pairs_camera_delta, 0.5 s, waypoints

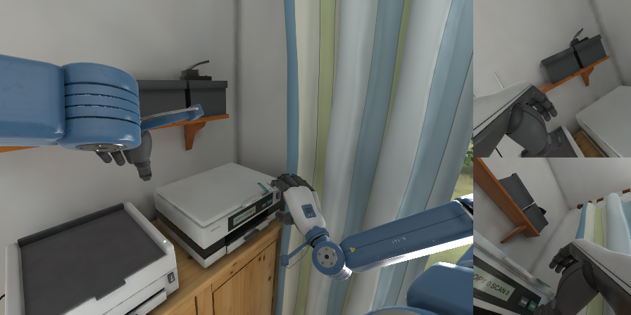R 148 146 776, -26 2 97, -9 -100 0, 91, tips 22 3 177, 29 116 178, 6 116 178, -18 116 173, -39 140 149. L -221 15 497, -9 64 76, 53 68 -51, 40, tips 21 -36 177, 30 -97 178, 6 -97 178, -18 -98 173, -39 -101 155. Camera 587, 0 -94 -33

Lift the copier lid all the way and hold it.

R: position x=+0 y=-5 z=+20 rotation rx=+16.2 ry=+3.2 rz=+5.3 grip=-38 thumb thumb_x=+0 thumb_y=+20 thumb_z=+0 index index_x=+0 index_y=-22 index_z=+0 middle middle_x=+0 middle_y=-21 middle_z=+0 ring ring_x=+0 ring_y=-21 ring_z=+0 little little_x=+0 little_y=+9 little_z=-5 | L: position x=+0 y=+0 z=+1 grip=+1 thumb thumb_x=+0 thumb_y=+0 thumb_z=+0 index index_x=+0 index_y=+0 index_z=+0 middle middle_x=+0 middle_y=+0 middle_z=+0 ring ring_x=+0 ring_y=-1 ring_z=+0 little little_x=+0 little_y=+0 little_z=+0
